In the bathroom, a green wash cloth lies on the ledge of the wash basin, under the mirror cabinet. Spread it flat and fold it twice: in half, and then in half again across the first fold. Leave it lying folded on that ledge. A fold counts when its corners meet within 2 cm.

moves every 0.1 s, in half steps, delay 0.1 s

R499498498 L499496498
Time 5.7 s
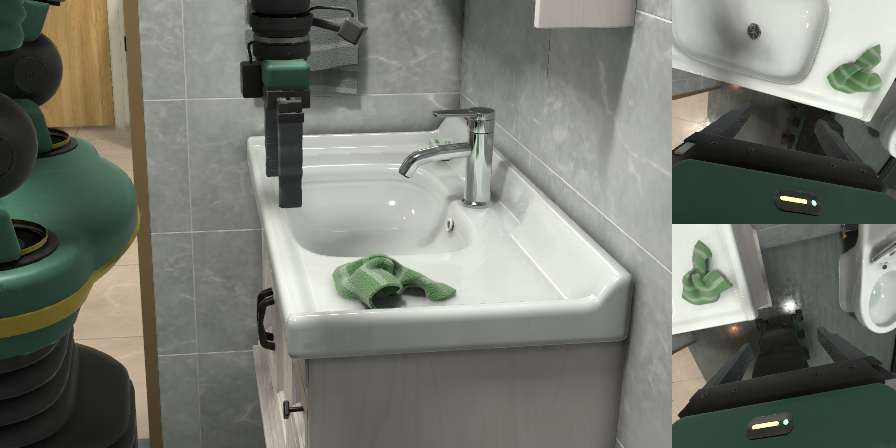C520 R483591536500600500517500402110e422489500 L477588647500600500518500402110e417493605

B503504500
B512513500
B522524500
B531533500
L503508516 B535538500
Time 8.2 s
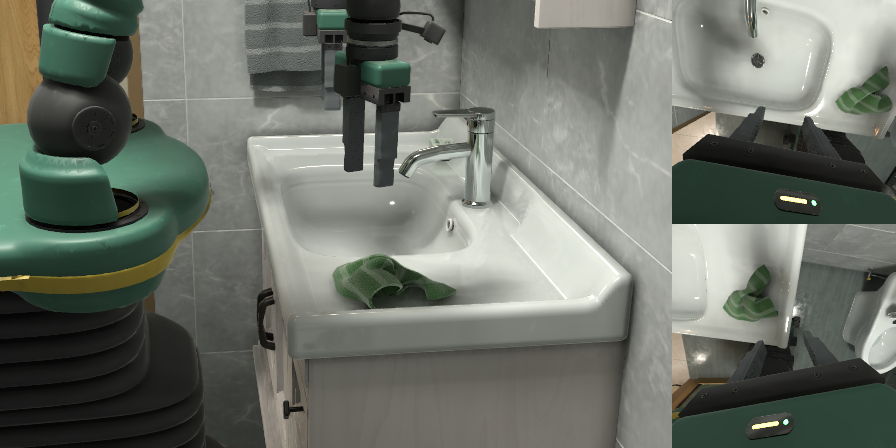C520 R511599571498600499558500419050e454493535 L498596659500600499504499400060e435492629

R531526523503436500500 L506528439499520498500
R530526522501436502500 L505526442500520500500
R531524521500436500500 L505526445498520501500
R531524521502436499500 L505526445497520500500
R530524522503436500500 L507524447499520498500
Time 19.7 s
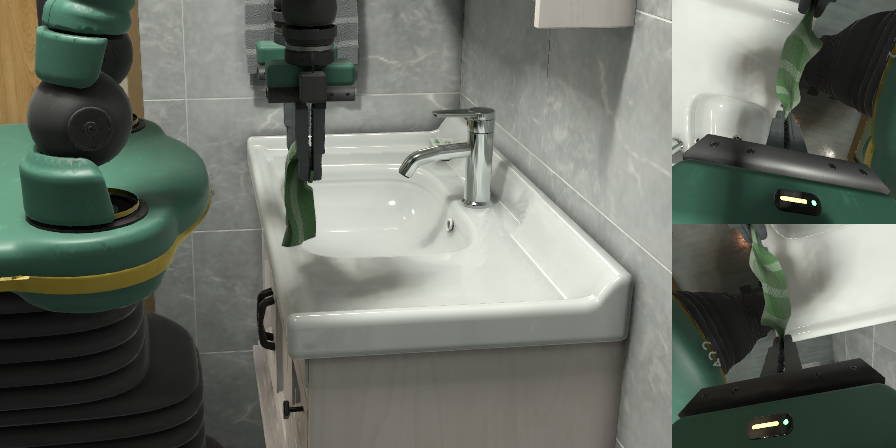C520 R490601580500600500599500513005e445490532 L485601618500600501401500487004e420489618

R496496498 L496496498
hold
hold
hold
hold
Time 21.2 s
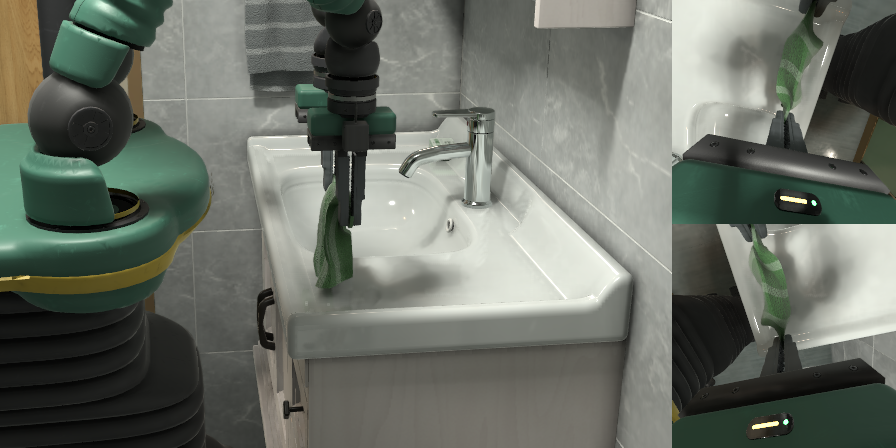C520 R507621582499600500599501514005e467500540 L501621620499600500401499487004e448497628

R563568506501502492500 L563568509501502492500
R568564508502500487500 L566564509501500486500
R572558509504500483500 L572558509503500482500
R580546510504502480500 L579544511504500480500
R583534510504502480500 L581534511503500482500
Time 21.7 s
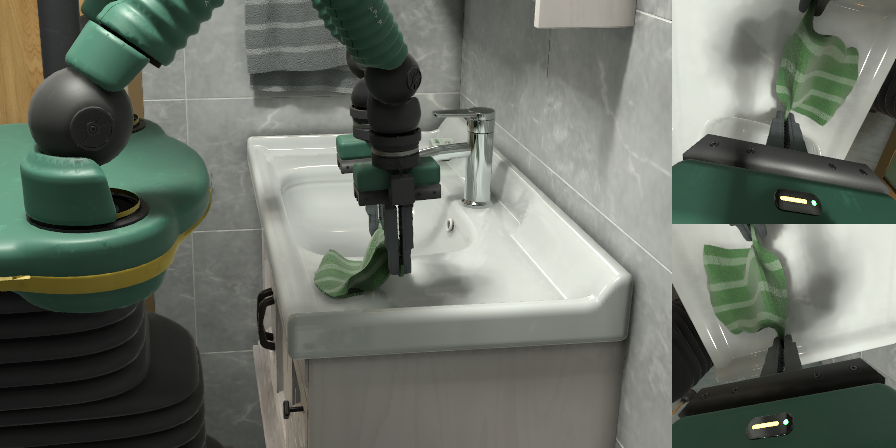C520 R525638585509600501599491513005e480512548 L520638623509600501401509487004e465509629

R573524508503500485500 L573524511503502485500
R556518507501500489515 L559518510502500487516
R538510504 L539510506
R524502503502500496525 L524502503500500497533
R520498501500500497500 L520496501
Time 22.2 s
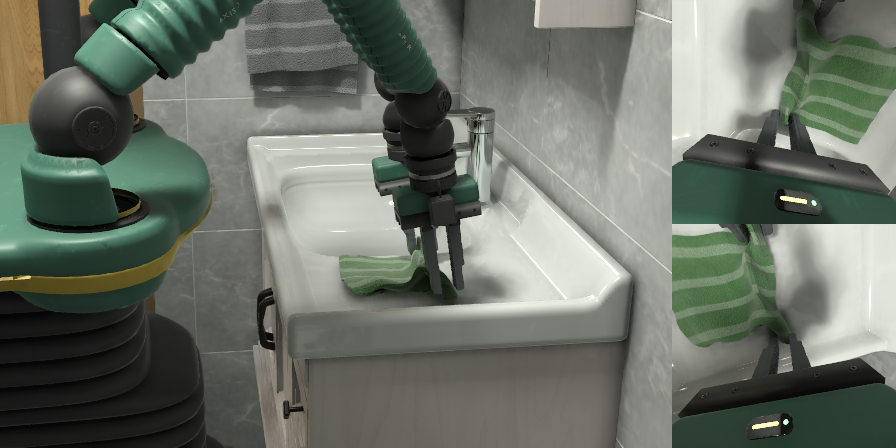C520 R539643586516599502598483513034e485520550 L534643625517599502402517487034e472516630

R520494501500500497524 L521494503500500497524
R520490501 L521492503
R520488501 L520488501
R511490501
L502494499
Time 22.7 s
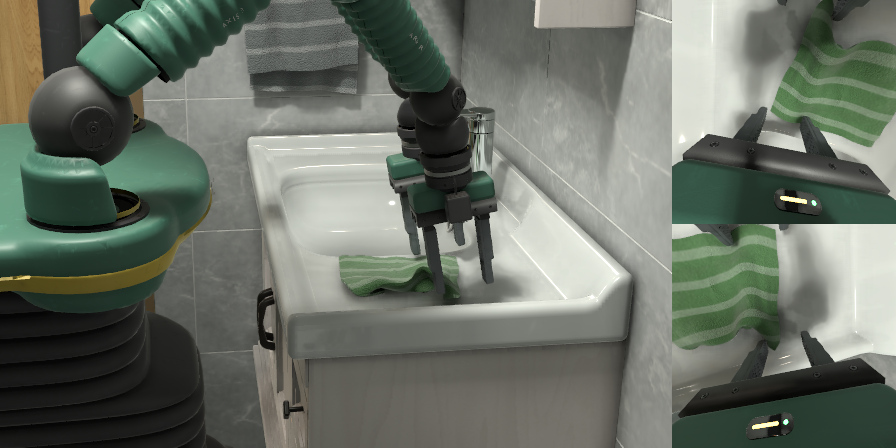C520 R544642587517598502598483513058e487521550 L539642625517598502402518487058e473518630

hold
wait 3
R499498498 L500498500
R500498500 L502498499
hold
R499498498
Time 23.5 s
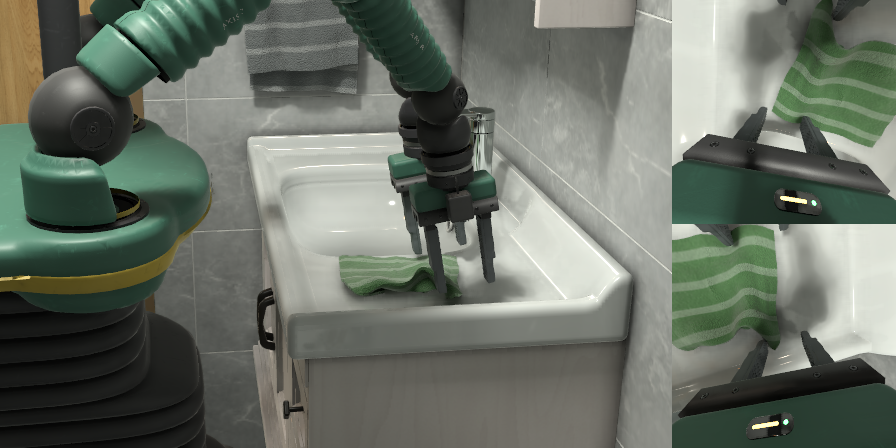C520 R545642587518598502598482513058e487521550 L540642625518598502402518487058e473518630

hold
hold
hold
R493478498498500504506 L493478498501500504506
R483460499499500508500 L483460496499500508500
R461454497499500514500 L461454492497500515500
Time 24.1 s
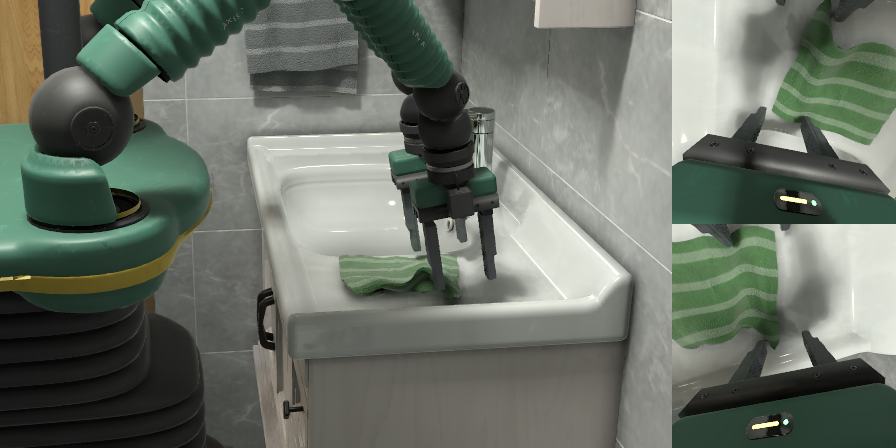C520 R543638587515599502598485513064e486520549 L538638625515599502402515487064e472516631

R437462494499498520500 L436462487497500521500
R428474494497498521500 L429474485499500520500
R432486495499500517500 L433486484497500515500
R448492495498500510500 L448492489498500510500
R465494496 L465494493
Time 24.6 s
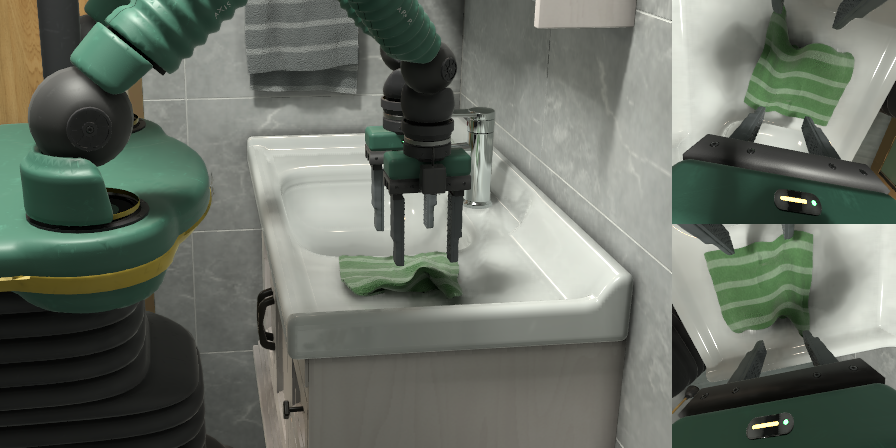C520 R528633586501600500599499514064e482514545 L523633622501600500401501487064e466510631

R482496497 L480496496
R493498498501500502500
hold
hold
R509500519500484500496 L489500496501480502496
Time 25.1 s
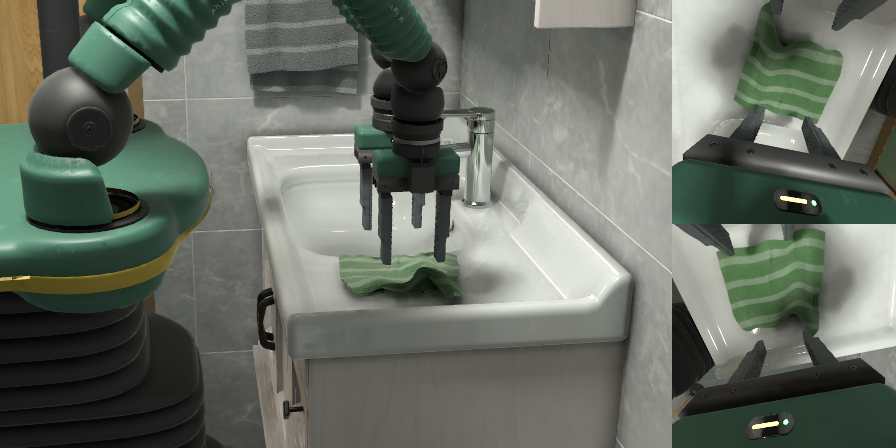C520 R526632586500600500599500514064e482513545 L521632622500600500401500487064e465509631

R516502539498466501500 L478502493500462503500
R519504547498452501500 L475502493498450501500
R521504545500448500500 L478502496500444500500
R518502542500446500500 L476502494500440500500
R517502538499446498500 L476502494498440501500
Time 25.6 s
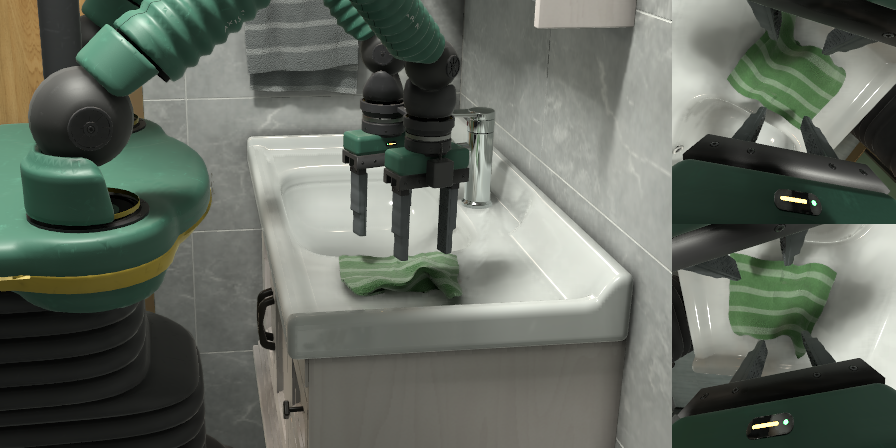C520 R531634597498600499585502552060e488522549 L515634620499600499417499445060e463507627

R516502537499444498500 L479500494498442501500
R516502537500444500500 L480502496498442501500
R517502535500446500500 L480502496498442501500
R517502535500446500500 L479502494498442501500
R517502538500446500500 L479500494498442501500
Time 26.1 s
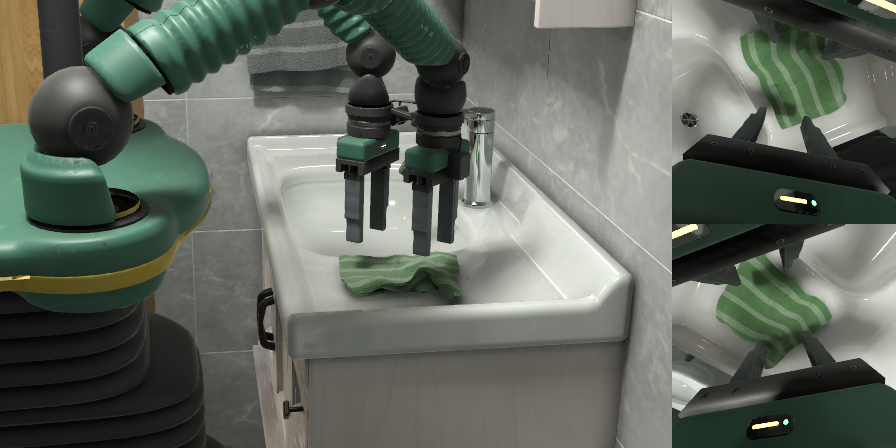C520 R536635607499600497548503587060e492532554 L510635619499600497458497409060e461505623

R517502541500446500500 L478502493498442501500
R519502547500446500500 L475504493500442503500
R524502548500450500500 L473504494500444503500
R520502541500464500500 L476502494500462500500
R515502532499482498500 L482500494500480500500
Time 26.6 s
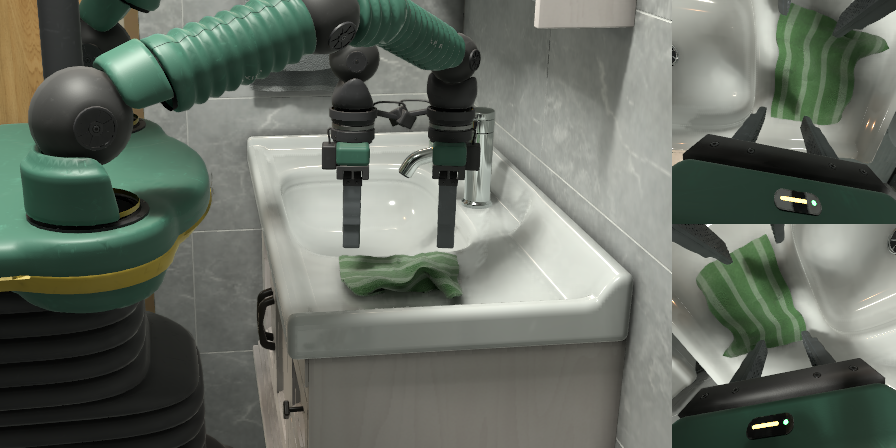C520 R541636619499600496506504600060e493548564 L504637618500600496505496400060e459504619

R506500519502494499500 L489498496
R500498506502498499500
L497498497500500500500
hold
hold
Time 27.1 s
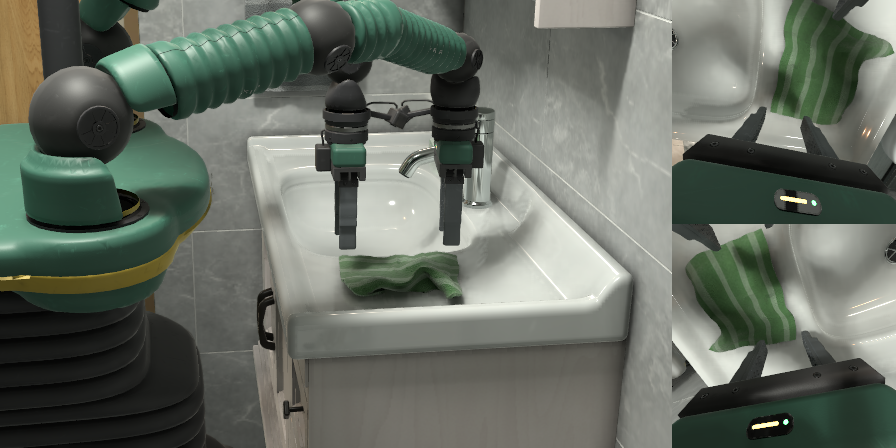C520 R542637622500600496502504600060e492551566 L503637618500600496509496400060e459504619

hold
hold
R498496494
hold
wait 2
R497520500500502500500 L502518499500504500500
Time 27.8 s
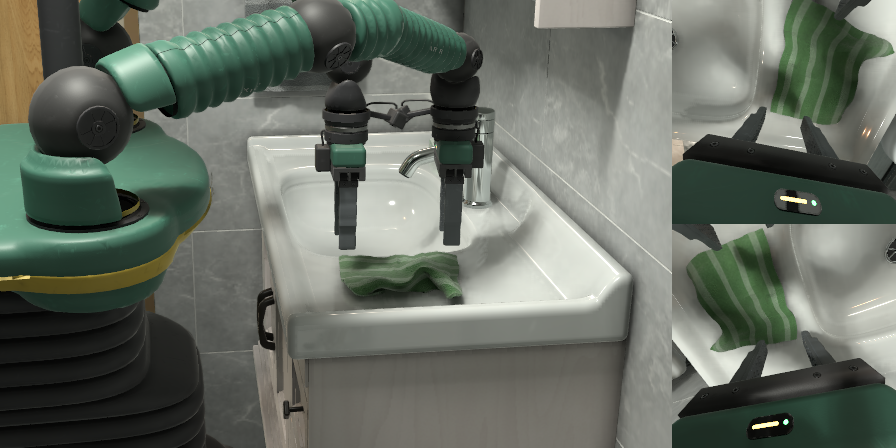C520 R542637621500600496502504600060e492551566 L503637618500600496509496400060e459504619

R496542501 L507540499502508499500
R498550501500502500500 L507548499
R500542500502502499500 L504540499
R497522497 L499522498
R497504497
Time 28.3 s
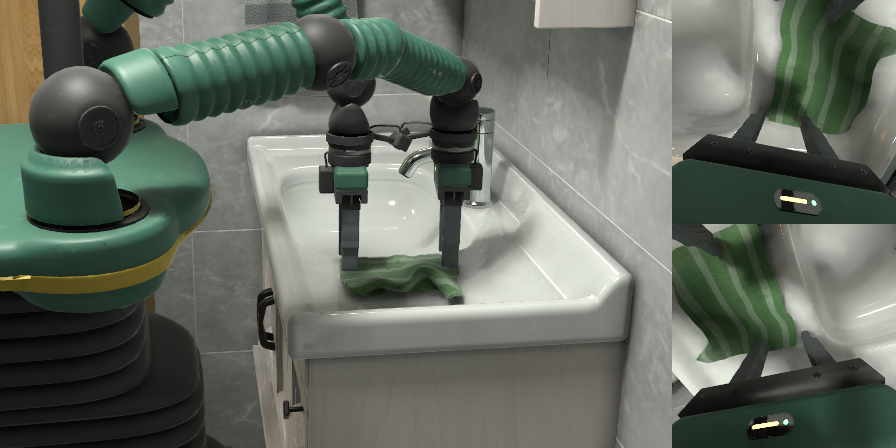C520 R542647622500600496504504600060e492557567 L504647618500600496505496400060e467510619

L496498498
hold
hold
hold
R498498491500500500485 L499498493500502500485
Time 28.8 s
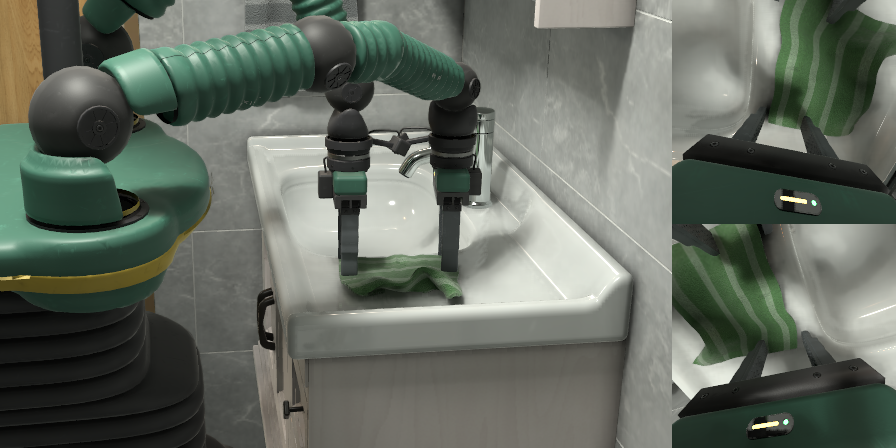C520 R542647622500600497504503600060e492557567 L504647618500600496505496400060e467510620

R497500484500500500470 L500500484500502500470
R497500481 L500500482
R498500483500500500490 L500498482502500499490
R498500483500500500490 L500500484502498499490
R498498483500500500490 L498500483501500502490
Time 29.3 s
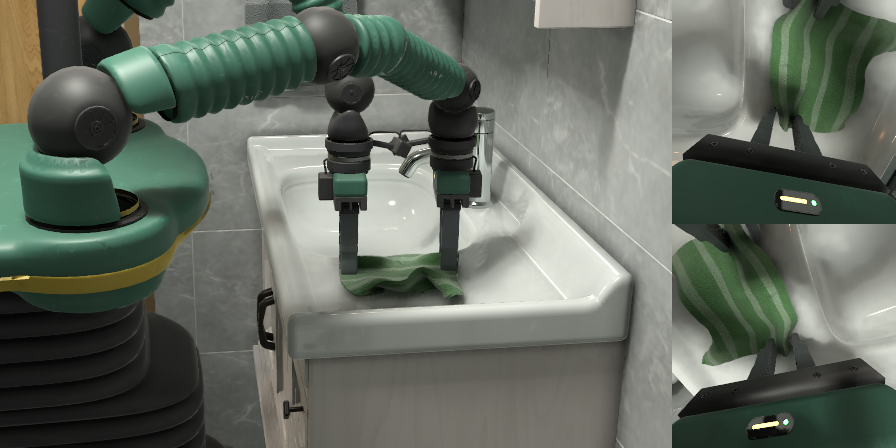C520 R542647618500600496504504600021e494553564 L504647614501600496504496400032e467510617

R499500480501500502490 L498498483501500502490
R498500483501500502491 L500500484500500500490
R498498489500500500495 L501500489500500500490
L499498496500500500494
R499496498 L499496498500500500494
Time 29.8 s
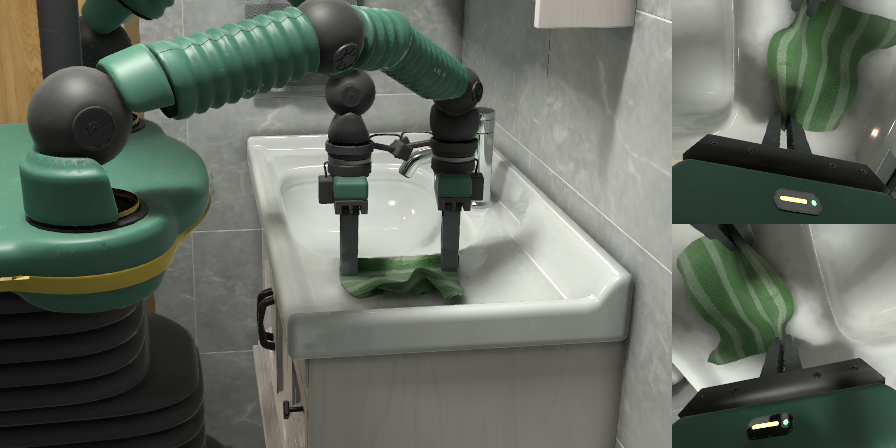C520 R542647615500600496504504600005e495550562 L504647611500600496504496400010e467510615

R499490498 L499490498
R499478498 L499478498
R499468498502500499490 L499468498
R497474497 L499474498500500500490
R496488498
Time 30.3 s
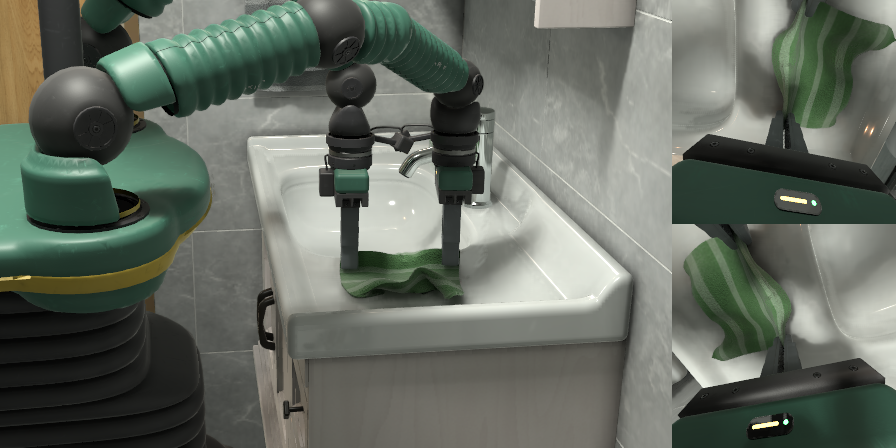C520 R542643615500600497504503600005e494547561 L504643611500600496504496400005e463507615

hold
hold
R499496498
hold
hold
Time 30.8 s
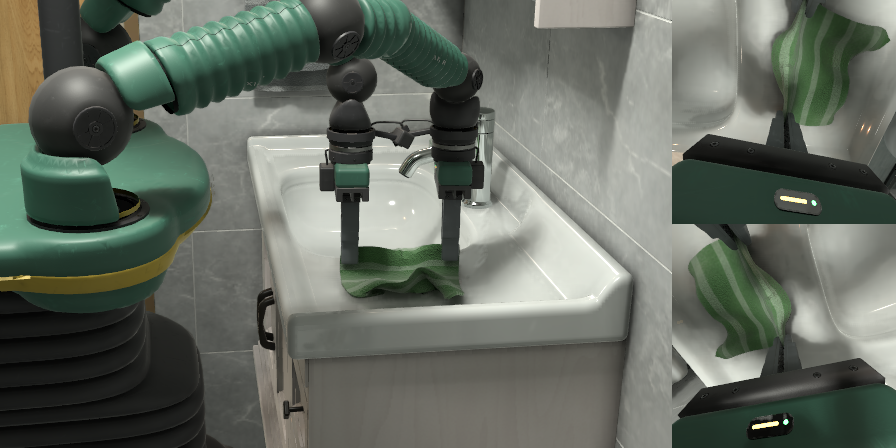C520 R542642615500600497504503600005e494547561 L504642611500600496504496400004e463507616

hold
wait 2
R492478494 L492478497
R485458489500504500500 L485458497502504499500
R479444479500516500500 L477446504502516499500
R475442468500530500500 L474444512500530500500
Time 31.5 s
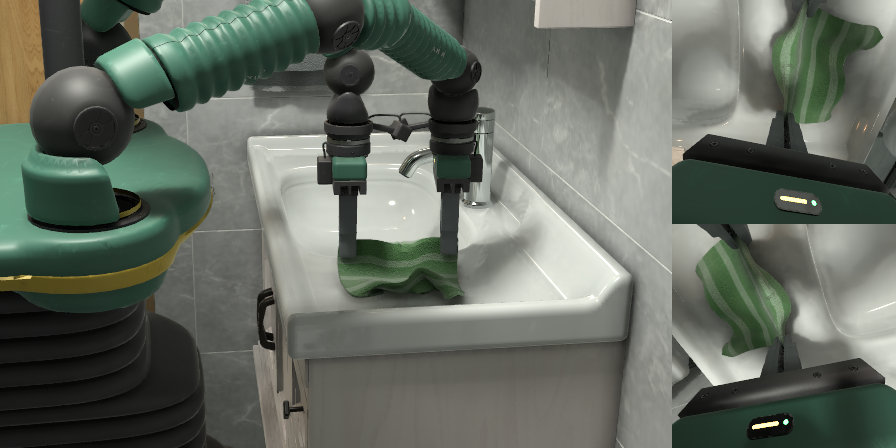C520 R540637614500600497507503600005e493539558 L502637611501600496502496400004e457502616

R475446466501536502500 L478448517501538502500
R475454466501538502500 L480454517501540502500
R474460464500538500500 L483460517500538500500
R471464464500538500500 L485464516502538499500
R467464465500536500500 L485466516502540499500
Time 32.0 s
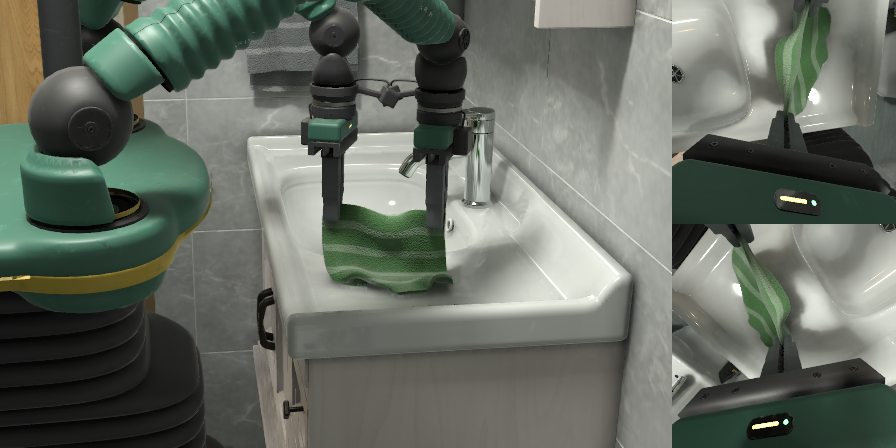C520 R534625605500600498538502592005e488523550 L497625616500600497468497405004e446496620

R466466466501536502500 L489468515502540499500
R466468466501538502500 L489470515500538500500
R464470468498538501500 L491470514501538502500
R460470469498536501500 L492470512503538500500
R458470470500536500500 L494472511502538499500
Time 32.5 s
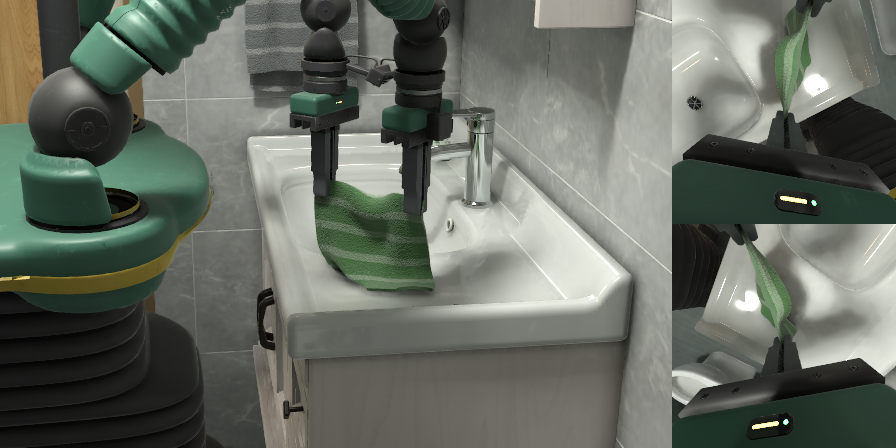C520 R525617597500600498567501574005e480511544 L495617620499600498437498422004e439493622

R457472471500536500500 L492472509500538500500
R455472473500536500500 L492472507500540500500
R451472474501536502500 L494474505502540499500
R448472474501538502500 L494472502502540499500
R444472475500538500500 L492472499502538499500
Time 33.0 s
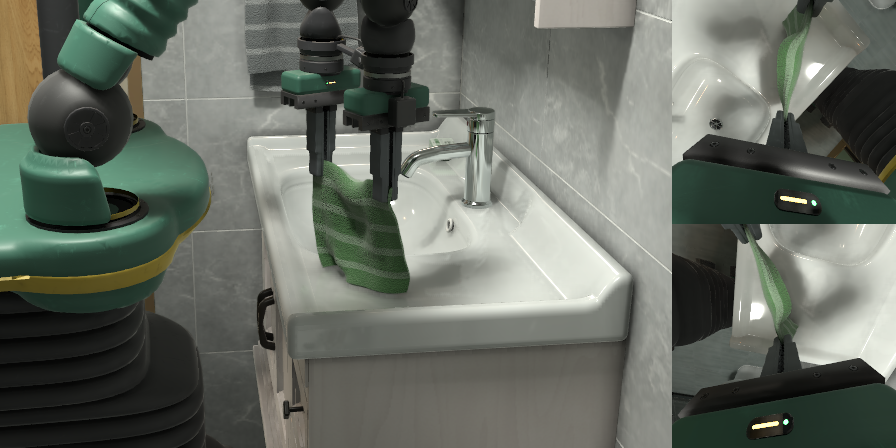C520 R513610590500600500587500548004e467500539 L493611622500600499414499450004e433491622

R441470477500536500500 L490472498500538500500
R435470477500536500500 L485470495500540500500
R431470475500534503500 L478470490500538500500
R429472477500526503500 L466472485502528499500
R435476480500516500500 L457476481500516500500
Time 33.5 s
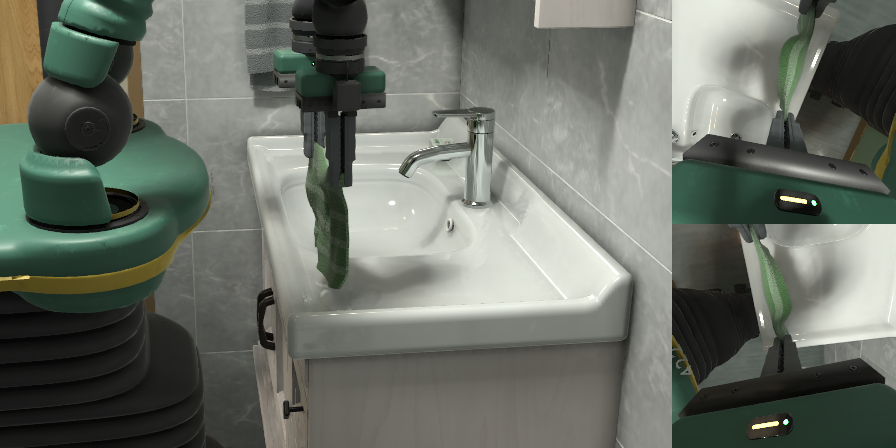C520 R497603583500600500598500518004e451492533 L489603621500600499402500482004e424489620

R458484486 L468484488
R483494493500502503500
hold
hold
L499498498
